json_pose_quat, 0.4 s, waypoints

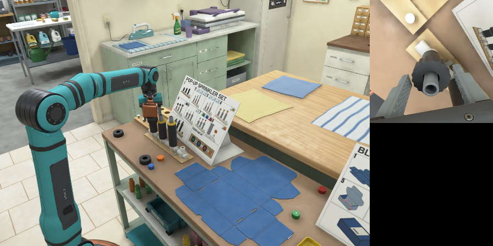R 679 16 113, 0 0 -100, 62 -79 0, 63. Base. Camera -327 -784 793, 74 45 -49, 50 -87 -4
{"arm": {"position": [0.679, 0.016, 0.113], "rotation": [0.001, -0.945, -0.326, -0.001], "gripper": 0.063}, "base": [0.000, 0.000, 0.000]}

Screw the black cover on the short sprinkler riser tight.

{"arm": {"position": [0.680, 0.017, 0.114], "rotation": [0.002, -0.802, -0.597, 0.000]}}
